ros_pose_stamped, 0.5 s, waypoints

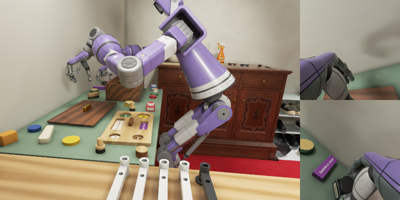R 571 -257 806, 0 0 -100, 98 17 0, 50, tips 15 14 124, 24 80 126, 6 79 125, -10 40 66. L 544 231 899, -1 -3 -100, -93 -36 2, 53, tips 15 5 124, 21 -62 126, 4 -63 125, -10 -41 66. Base. Camera 123 1139 1072, 8 -96 -27, -100 -9 4
right_pose: {position: {x: 0.5708, y: -0.2569, z: 0.8063}, orientation: {x: 0.642, y: 0.766, z: 0.001, w: 0.003}}
right_gripper: {position: 0.0504}
right_thumb: {thumb_x: 0.0153, thumb_y: 0.0140, thumb_z: 0.1243}
right_index: {index_x: 0.0239, index_y: 0.0796, index_z: 0.1255}
right_middle: {middle_x: 0.0059, middle_y: 0.0793, middle_z: 0.1254}
right_ring: {ring_x: -0.0099, ring_y: 0.0403, ring_z: 0.0659}
left_pose: {position: {x: 0.5437, y: 0.2308, z: 0.8994}, orientation: {x: 0.824, y: -0.566, z: 0.003, w: 0.015}}
left_gripper: {position: 0.0527}
left_thumb: {thumb_x: 0.0152, thumb_y: 0.0054, thumb_z: 0.1239}
left_index: {index_x: 0.0207, index_y: -0.0618, index_z: 0.1257}
left_middle: {middle_x: 0.0043, middle_y: -0.0628, middle_z: 0.1249}
left_ring: {ring_x: -0.0097, ring_y: -0.0406, ring_z: 0.0661}
base: {forward: 0.0000, left: 0.0000, turn_left: 0.000}

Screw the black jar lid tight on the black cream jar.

right_pose: {position: {x: 0.5709, y: -0.2569, z: 0.8062}, orientation: {x: 0.643, y: 0.765, z: 0.001, w: 0.003}}
right_gripper: {position: 0.0240}
right_thumb: {thumb_x: 0.0154, thumb_y: 0.0218, thumb_z: 0.1243}
right_index: {index_x: 0.0239, index_y: 0.0694, index_z: 0.1256}
right_middle: {middle_x: 0.0059, middle_y: 0.0700, middle_z: 0.1254}
right_ring: {ring_x: -0.0099, ring_y: 0.0397, ring_z: 0.0654}
left_pose: {position: {x: 0.5437, y: 0.2308, z: 0.8993}, orientation: {x: 0.824, y: -0.566, z: 0.003, w: 0.015}}
left_gripper: {position: 0.0528}
left_thumb: {thumb_x: 0.0150, thumb_y: 0.0055, thumb_z: 0.1239}
left_index: {index_x: 0.0208, index_y: -0.0617, index_z: 0.1257}
left_middle: {middle_x: 0.0043, middle_y: -0.0630, middle_z: 0.1249}
left_ring: {ring_x: -0.0097, ring_y: -0.0406, ring_z: 0.0660}
base: {forward: -0.0002, left: 0.0000, turn_left: 0.000}
